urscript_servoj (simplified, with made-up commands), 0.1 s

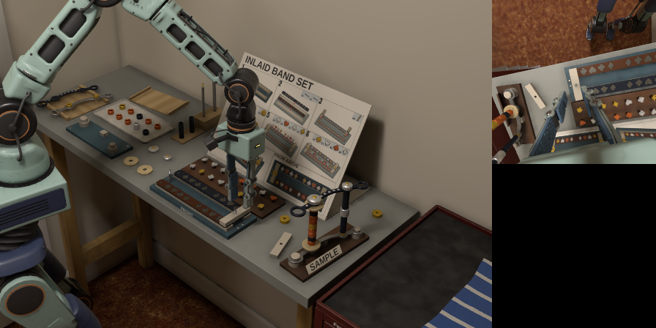R joints 12 37 -27 99 17 48 -61, 450 -277 89, -4 -4 -100, -27 96 -3, 35. Torso joints 395. Base. Camera -276 -1412 1093, 45 69 -56, 84 -55 0
servoj([0.2039, 0.6534, -0.4643, 1.7344, 0.2927, 0.8452, -1.0590])
rq_move(191)
set_torso([0.395])
set_base([0.000, 0.000, 0.0000])

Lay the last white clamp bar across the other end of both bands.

servoj([0.1804, 0.7730, -0.4924, 1.5561, 0.1822, 0.9776, -1.0545])
